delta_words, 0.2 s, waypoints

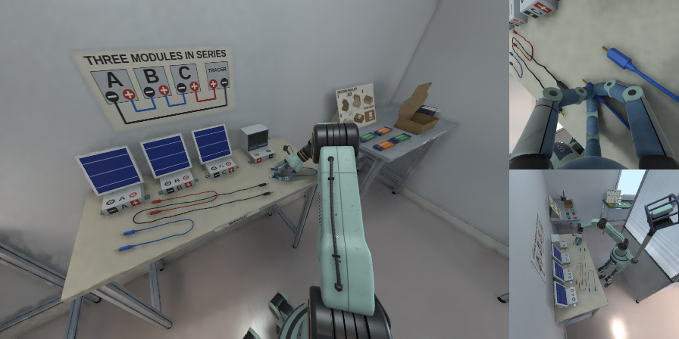R 112 571 648, -70 71 -6, 71 71 6, 4, tips 0 -8 140, 10 1 142, -11 2 141. Base. Camera 1443, 0 63 77, 100 0 0

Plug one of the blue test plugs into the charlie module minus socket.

R down 1 open 9t500513491i473489479m527489480
